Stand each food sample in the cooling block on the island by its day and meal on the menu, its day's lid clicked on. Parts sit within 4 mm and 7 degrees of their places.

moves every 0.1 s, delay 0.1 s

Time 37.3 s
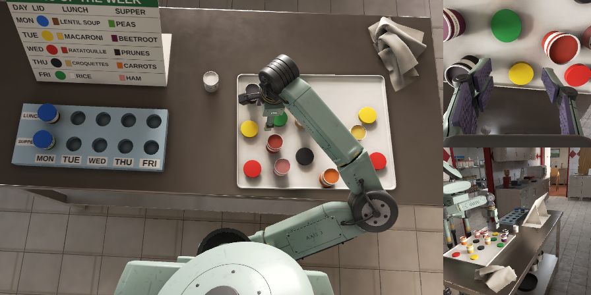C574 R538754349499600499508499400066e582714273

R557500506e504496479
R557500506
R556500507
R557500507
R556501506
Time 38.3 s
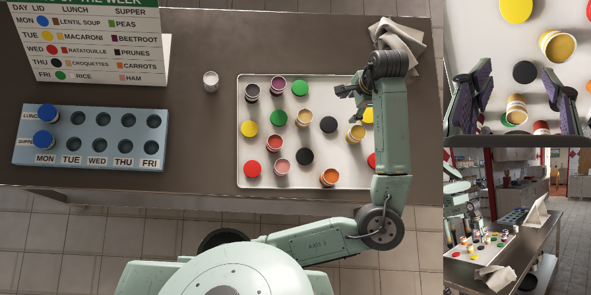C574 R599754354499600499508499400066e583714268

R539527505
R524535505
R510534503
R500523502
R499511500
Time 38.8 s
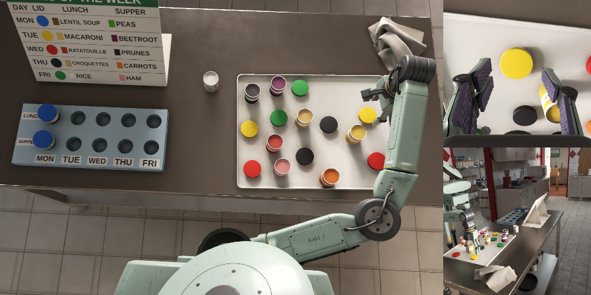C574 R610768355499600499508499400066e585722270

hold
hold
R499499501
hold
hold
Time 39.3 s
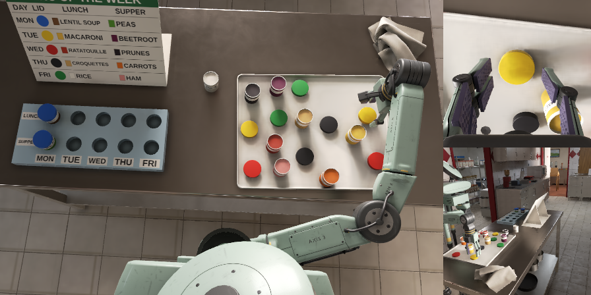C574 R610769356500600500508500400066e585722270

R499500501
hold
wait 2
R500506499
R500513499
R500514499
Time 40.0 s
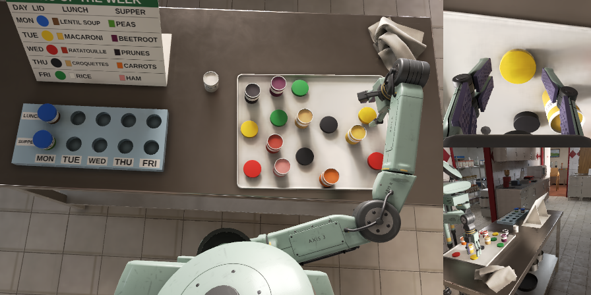C574 R610771355500600499508499400066e585723270

R500510500
R500505500
hold
hold
R500500500500500500474
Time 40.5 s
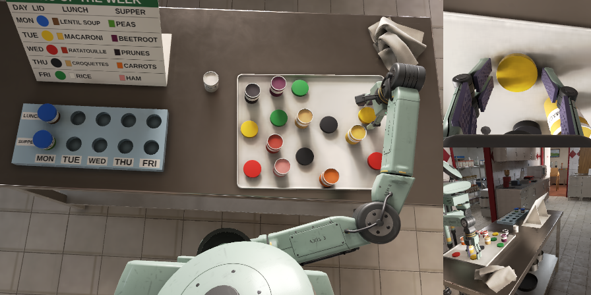C574 R610774355500600500508500400066e586725269

hold
hold
hold
hold
hold
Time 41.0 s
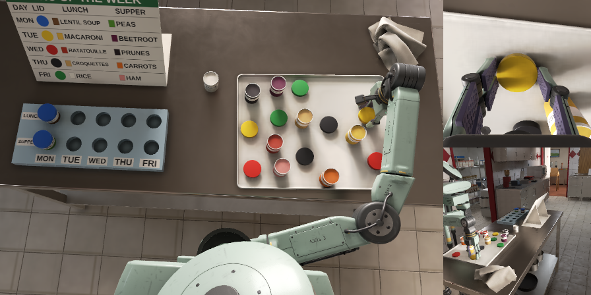C574 R610774355500600500508500400052e586725269

hold
hold
hold
hold
hold
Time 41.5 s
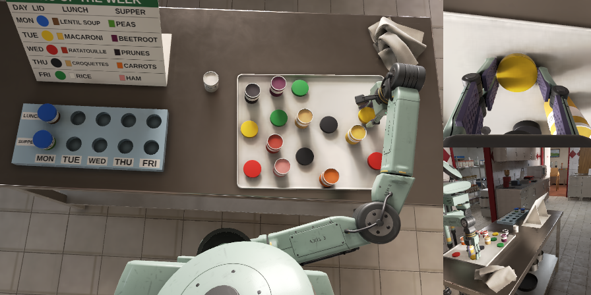C574 R610774355500600500508500400052e586725269

hold
R500501499
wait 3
R500486500
R500469499
R496455494
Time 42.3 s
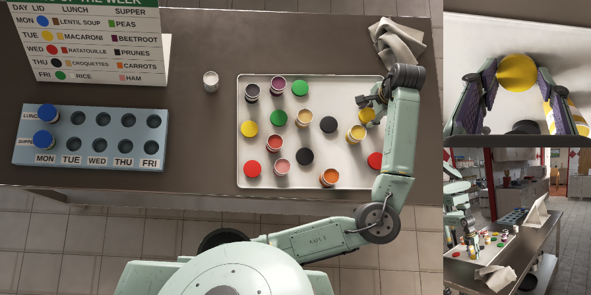C574 R610771355500600500508500400052e585722270

R491452486
R483464473
R477481463
R478493464
R483498473
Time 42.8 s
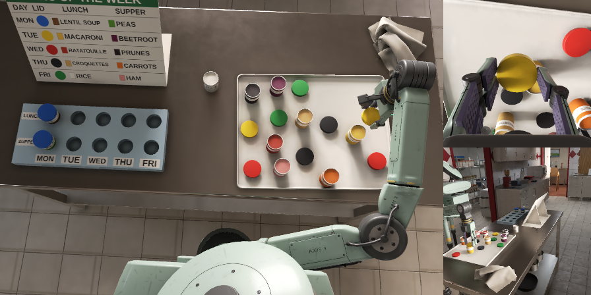C574 R601753341501600500508500400052e585713255

R491500486
R496501495
hold
hold
R498509500
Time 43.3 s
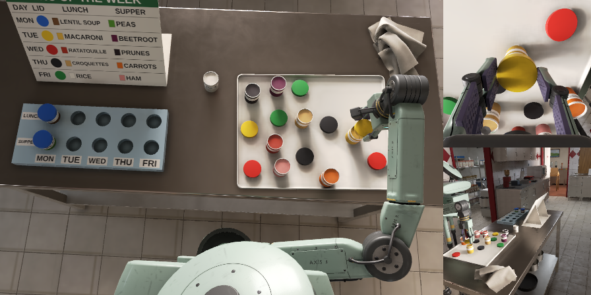C574 R598753338500600500508500400052e585713251

R496517500
R497518500
R499515500
R500512500
R500512500
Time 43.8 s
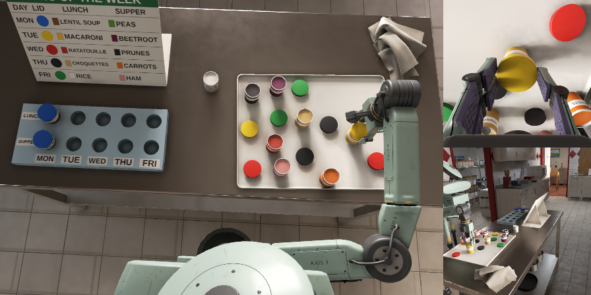C574 R597761338500600499508500400052e586717250

R500512500
R500513500
R500514501
R500512501
R500506500
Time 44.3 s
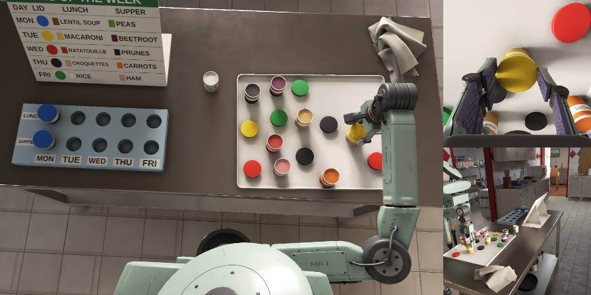C574 R597762338500600500508500400052e586718250

R500499500
R500492500
R500486500
R500488500
hold
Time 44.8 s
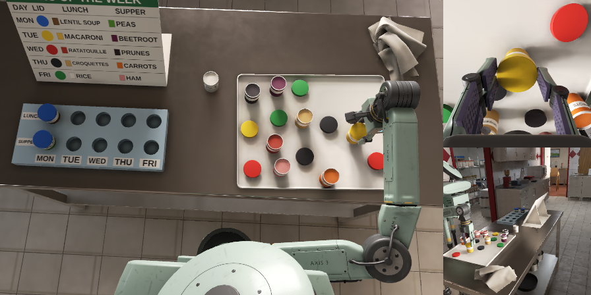C574 R597758338500600500508500400052e586716250

R500499501
hold
hold
hold
R496485500
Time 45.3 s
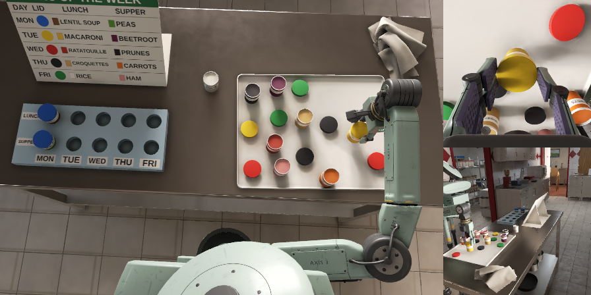C574 R597758338500600499508499400052e586716251

R489472500
R473471501
R457478502
R447485503
R444489503
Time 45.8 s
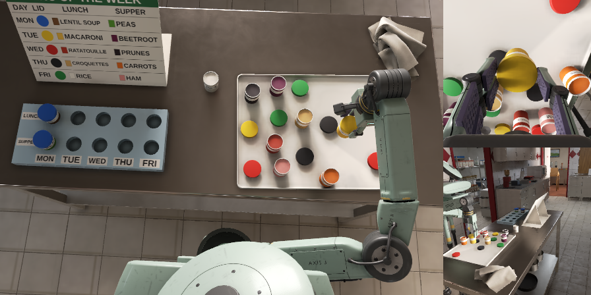C574 R577745339501600500508500400052e583708252

R444494503
R444496503e494487510
R444497503e494489513
R442497503e498501522
R443499504e498504526
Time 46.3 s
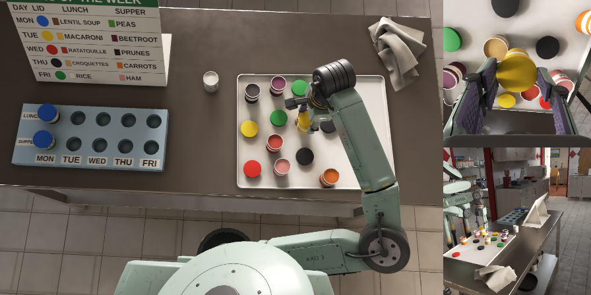C574 R550743341501600500508500400052e581704259

R444500504
R444499503
R442499503
R444500503e489500536
R445500503e487502538
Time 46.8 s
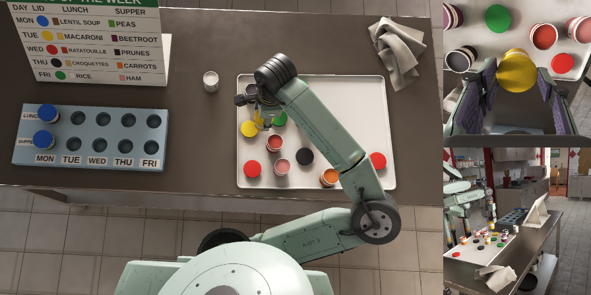C574 R520743343501600500508500400052e576701275

R444500503e484503541
R444500503e480502543
R444500504e476499541
R444500504e472503543
R444500503e468502541
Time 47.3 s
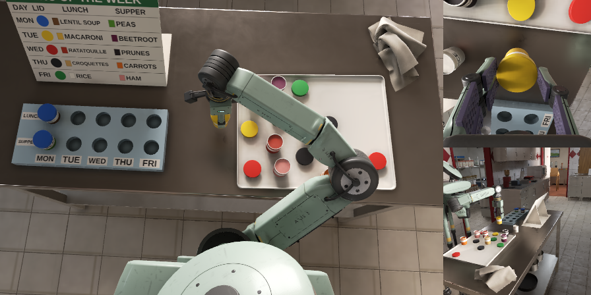C574 R490743346500600499508499400052e564701298

R444500503e465498537
R444499503e461502538
R444499503e459504536
R443501503
R443500503
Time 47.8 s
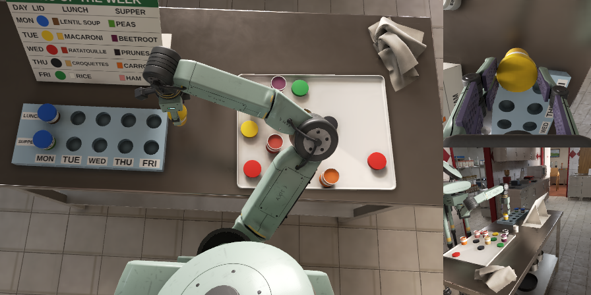C574 R459743348500600499508499400052e542701318

R444499503e452506527
R444499503e450510526
R445501503
R443501503
R444501503
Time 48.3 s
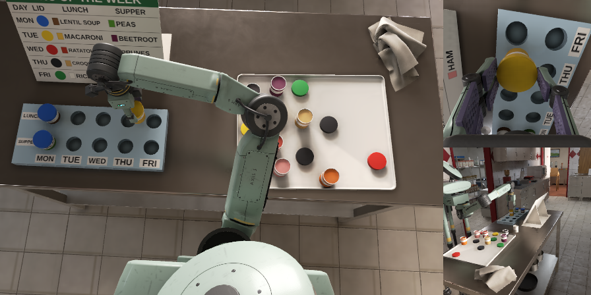C574 R426744350500600499508499400052e515702330

R444502504
R445503504
R444504503
R446506504
R448508504
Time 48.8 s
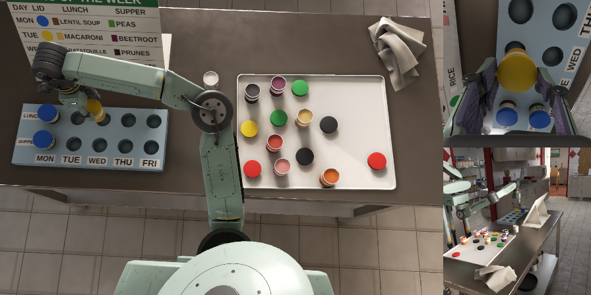C574 R399746352501600499508499400052e484704331

R461511503
R474513502
R488509502
R497503502
hold
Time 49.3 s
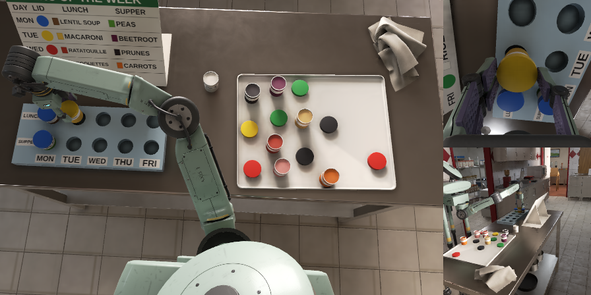C574 R387750353500600500508500400052e472708329

hold
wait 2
R499506500
R498512501
R499514501
R500511500
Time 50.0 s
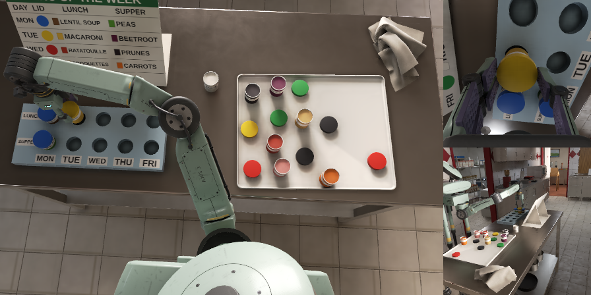C574 R386754353500600499508499400052e472709330

R500511500
R500511500
R500511500
R500508500
R500504500
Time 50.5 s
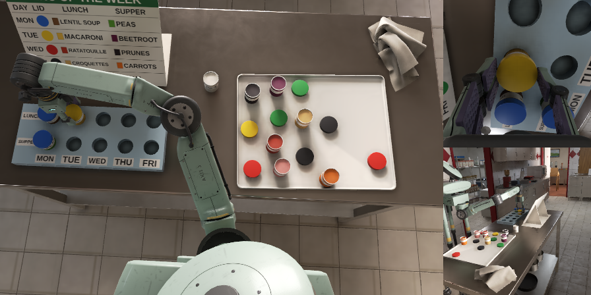C574 R386760353500600500508500400052e473712331

hold
hold
R500502500500500500514
hold
R500501501
hold
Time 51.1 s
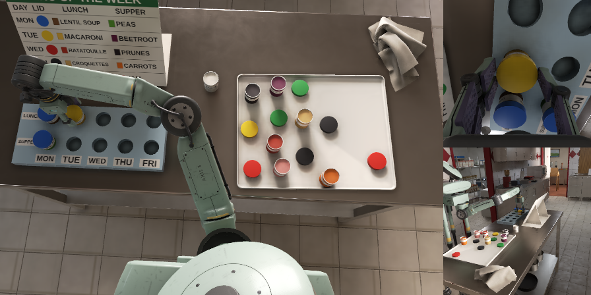C574 R386761353500600500508500400066e473712331

hold
hold
R505495499
R513486499
R526482499
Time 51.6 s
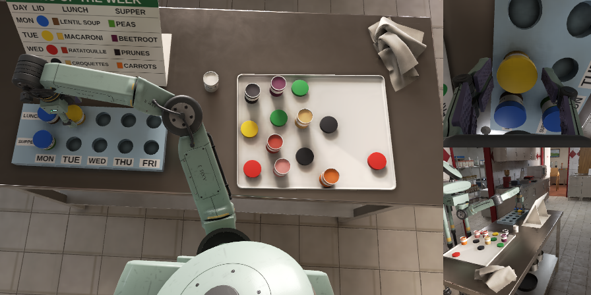C574 R389758353500600500508500400066e476710332

R541486498500501500500
R551492498
R555495498500501500500
R556498498
R554500497499501499500
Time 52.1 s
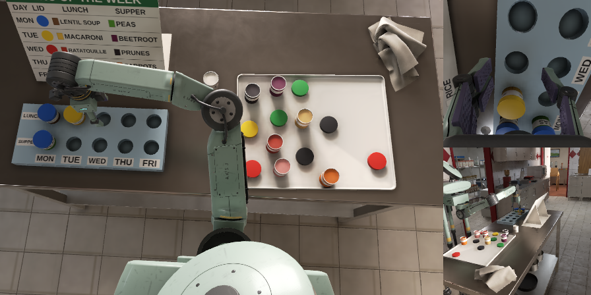C574 R414753352499600501507501400066e502706333

R555500498
R554500498499501499500
R556500498
R556500497499501500500
R554500498499502500500
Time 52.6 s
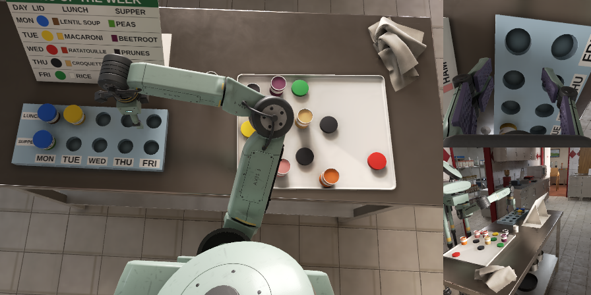C574 R444753350499600501505501400066e531706327

R554500498
R555501498
R555501498499501499500
R556502498
R554503497
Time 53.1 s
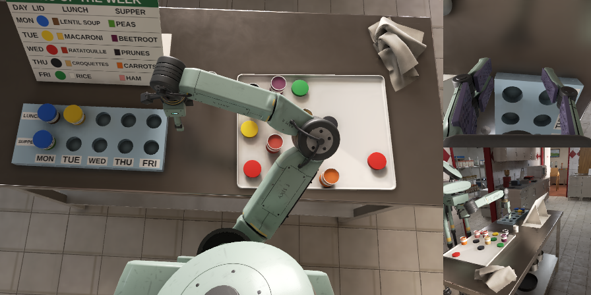C574 R473754348499600500502500400066e555710314

R553504497500501499500
R555505498
R554507498499501500500e532507463
R554511498499501500500e530502458
R551515498500501499500e525506462
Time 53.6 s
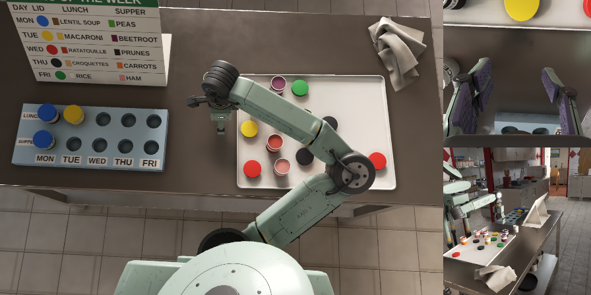C574 R501757346499600500501500400066e573715294

R548521498500501499500
R536525498
R521525499
R510519500500501499500
R503509500
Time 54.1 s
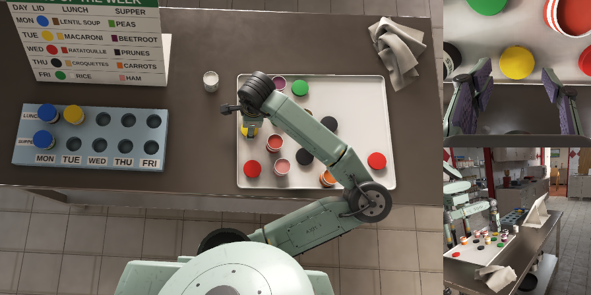C574 R518769345500600500500500400066e581723282

hold
hold
hold
R500506500
R500512500
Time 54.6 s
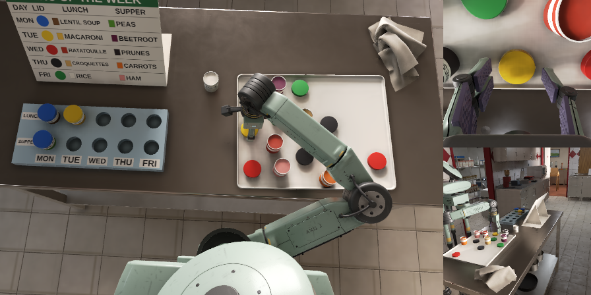C574 R518771345500600500499500400066e581723282

R500513500
R500510500
hold
hold
R500500500
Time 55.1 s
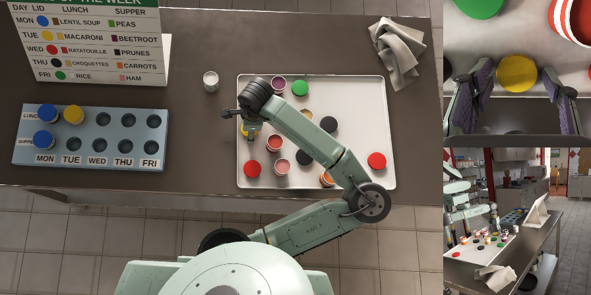C574 R518775345500600500499500400066e582725282

R500500500500500500474
hold
hold
hold
hold
hold
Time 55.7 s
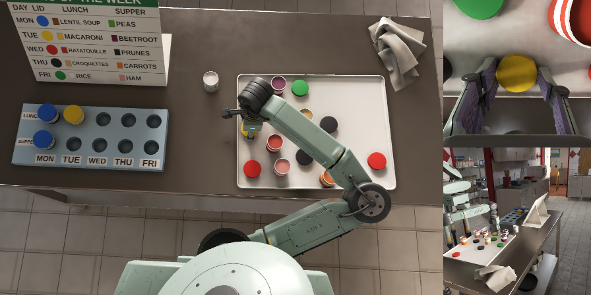C574 R518775345500600500499500400053e582725282

hold
hold
hold
hold
R500488500
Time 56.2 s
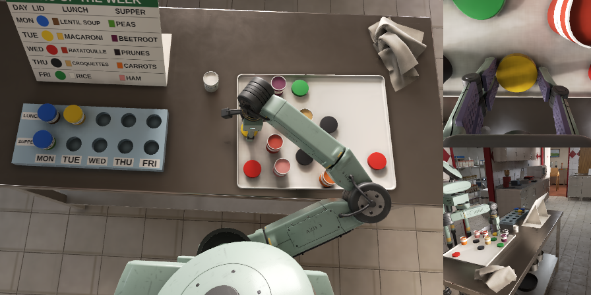C574 R518775345500600500499500400052e582725282

R501475502
R506465509
R512463518e492468499
R519469527e490470502
R524477534e491484508
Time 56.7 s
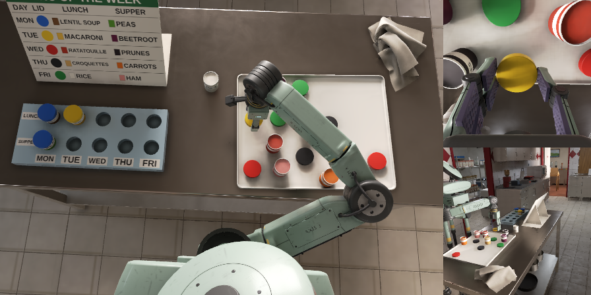C574 R523758352500600500499500400052e579714283

R527485539
R527491540
R527494539
R525497537
R521499531
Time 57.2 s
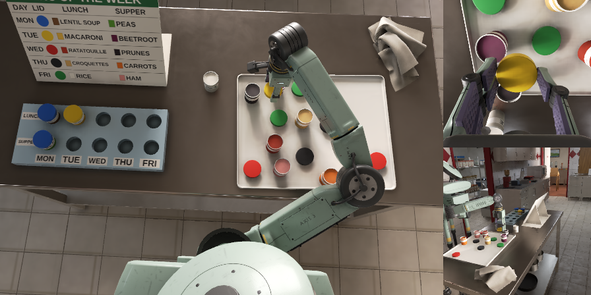C574 R537753372499600499499499400052e574713292

R516500523
R508500512
hold
hold
hold
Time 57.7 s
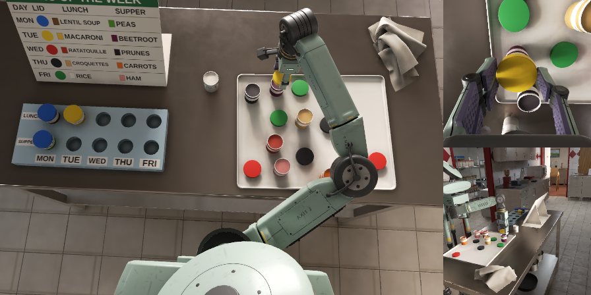C574 R541753378500600500499500400052e572714296

R498509500
R496517500
R497519499
R498515499
R500512500
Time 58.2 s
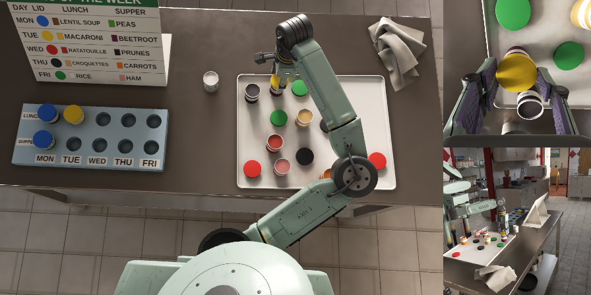C574 R540760378500600500499500400052e573717296

R500512500
R500512500
R500513500
R500514500
R500512500
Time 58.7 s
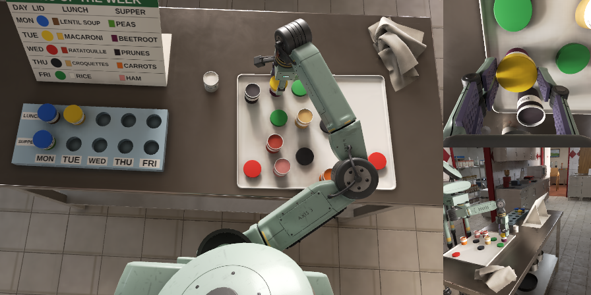C574 R540762378500600501499501400052e574718295

R500506500
R500499500
R500492500
R500486500
R500488500
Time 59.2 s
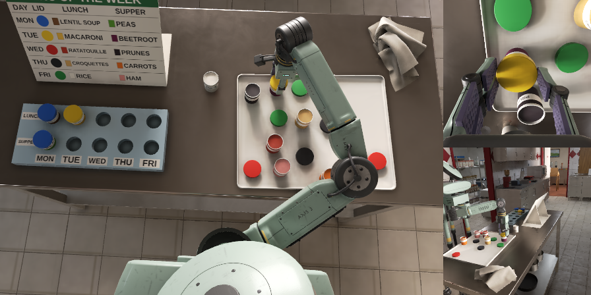C574 R540759378500600500499500400052e573717296

hold
R500499500
R500499500
hold
hold
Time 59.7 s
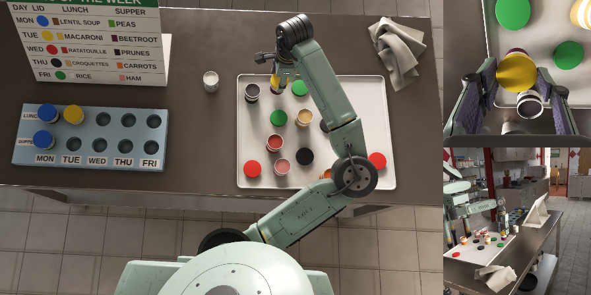C574 R540758378500600500499500400052e573716296

hold
R499485500
R497471499
R485463495
R471464491
R459473488
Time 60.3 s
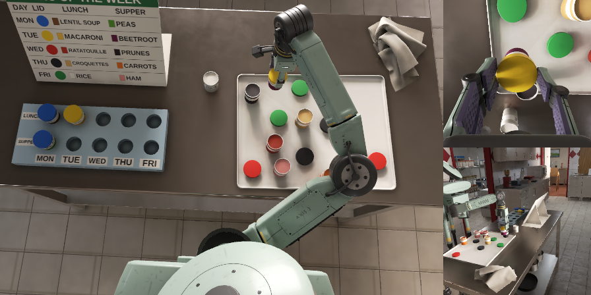C574 R532743375500600500499500400052e569709297

R452482485
R449491484
R449496484
R447498484
R447499483
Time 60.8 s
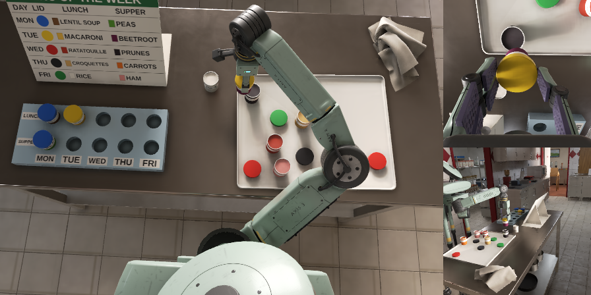C574 R507739368501600500499500400052e562703302

R449500483
R449500484
R448500484
R447500484e476502523
R447500483e474505524
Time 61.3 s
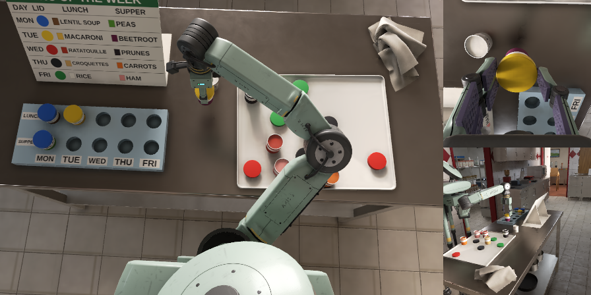C574 R479739360501600500499500400052e551700311

R448500484
R448500483
R449499484e466504523
R448500484e463507524
R449501485
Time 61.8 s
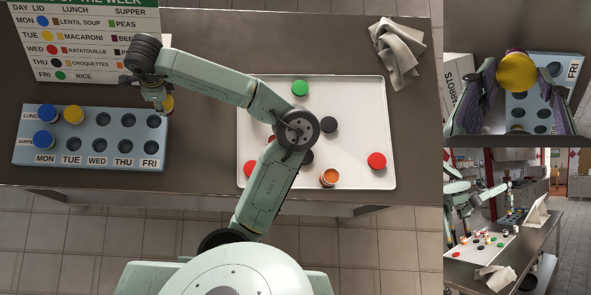C574 R451739352500600500499500400052e534700323

R447500483
R448499483e457502514
R449500484e455509515
R449503484e455506510
R448503483e453501505
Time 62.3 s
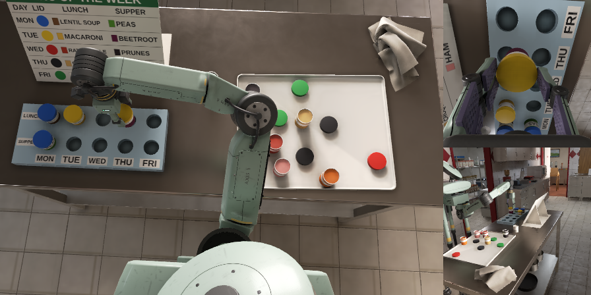C574 R421740343501600499499499400052e509701330

R448503483
R448505484
R449508485
R451511485
R454515485
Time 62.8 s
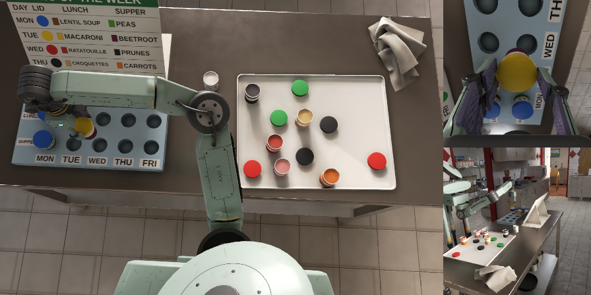C574 R393744335501600499499499400052e483702330

R467519490
R481519495
R493512498
hold
hold
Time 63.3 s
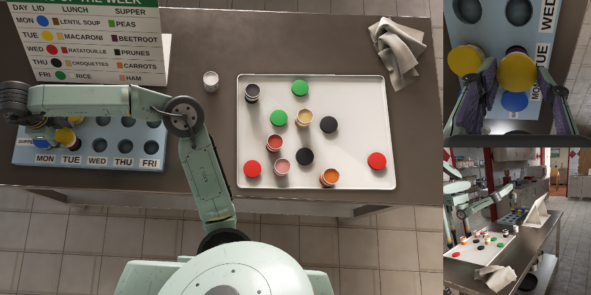C574 R386751332500600500499500400052e475705329

hold
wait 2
R499506501
R498512501
R498513500
R499511500
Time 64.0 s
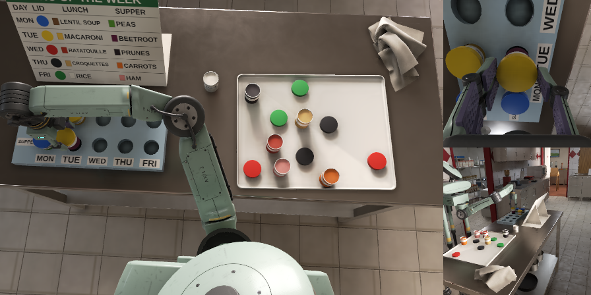C574 R385754333500600500499500400052e475707330

R500511500
R500512500
R500510500
R500508500
hold
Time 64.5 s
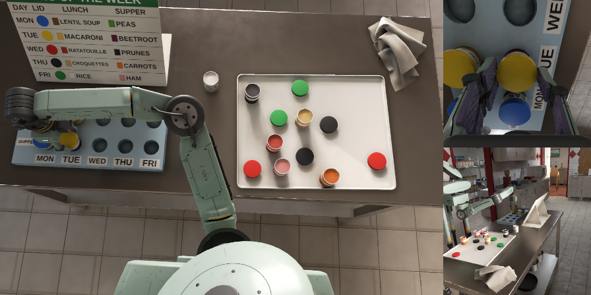C574 R385760333500600500499500400052e475709331

hold
R500502500500500500514
hold
hold
hold
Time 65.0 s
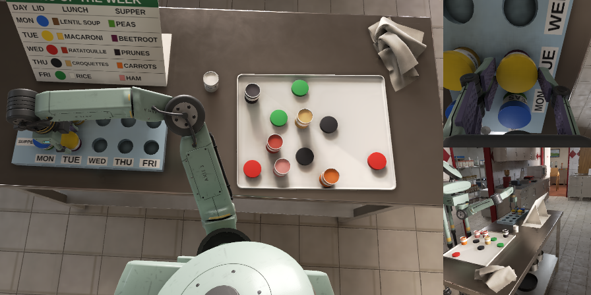C574 R385761333500600500499500400066e475710331

R501497500
R504487500
R511477499
R529481496
R547492494
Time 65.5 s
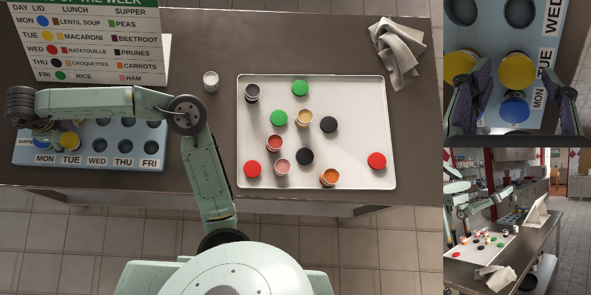C574 R389754332500600500499500400066e481706331

R556499494
R558500494
R556500493
R557500493
R557501493
